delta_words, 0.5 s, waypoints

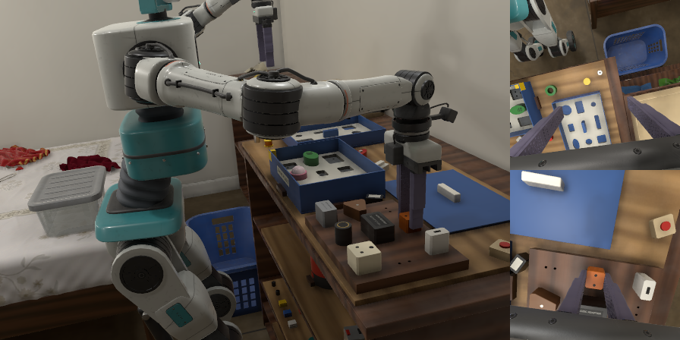R 263 453 870, 0 100 0, 22 0 -97, 33. L 15 220 1596, 0 100 0, -14 0 99, 128. Base. Camera 510, -4 35 94, 99 10 0

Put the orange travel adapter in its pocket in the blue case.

R up 33 close 10 L right 0 B500500500
